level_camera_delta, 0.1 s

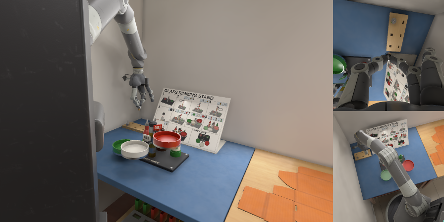R -144 309 1169, 4 100 7, 46 -8 88, 2, tips 0 -14 176, 30 102 174, 0 12 178, -30 99 174. Base. Camera 499, 1 29 96, 100 -5 0

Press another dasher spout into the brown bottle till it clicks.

R522499465500531500498t500508497i500506496m500489495r500497501 B500500500
